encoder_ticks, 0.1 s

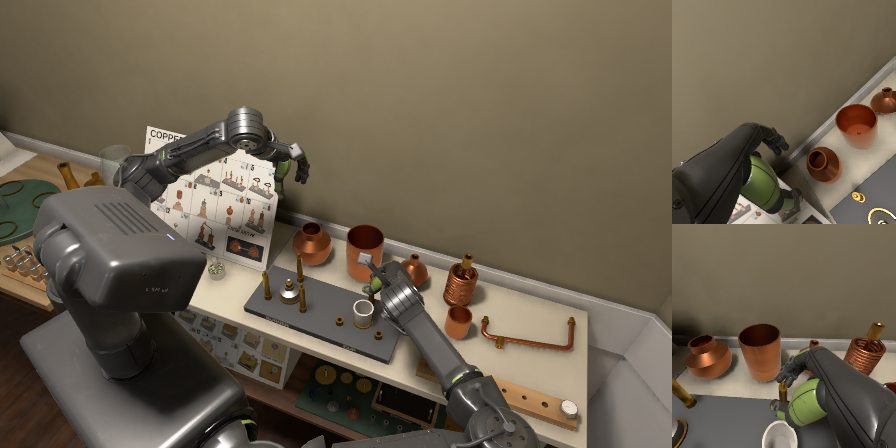R joints 82 37 -92 103 -127 37 -93, 537 3 97, -3 60 -80, 99 11 5, 24, tips 15 28 125, 23 66 125, 7 67 125, -10 41 62, -22 40 57. L joints 88 48 -57 106 62 -103 57, 517 241 267, 0 0 -100, -98 -19 0, 58, tips 15 -10 124, 23 -83 126, 6 -83 125, -10 -40 66, -21 -39 60. Torso joints 413. Base. Camera -34 -410 909, 55 51 -67, 68 -73 1
2977,2473,997,3216,599,2474,990,24,15,28,125,23,66,125,7,67,125,-10,41,62,-22,40,57,3047,2594,1397,3257,2754,872,2698,58,15,-10,124,23,-83,126,6,-83,125,-10,-40,66,-21,-39,60,413,0,0,2048

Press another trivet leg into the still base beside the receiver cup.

3004,2483,1004,3232,632,2491,981,23,15,28,125,23,66,125,6,66,125,-10,41,64,-21,40,59,3047,2594,1397,3258,2754,872,2698,58,15,-11,124,23,-83,126,6,-84,125,-10,-40,65,-21,-39,60,413,0,0,2048
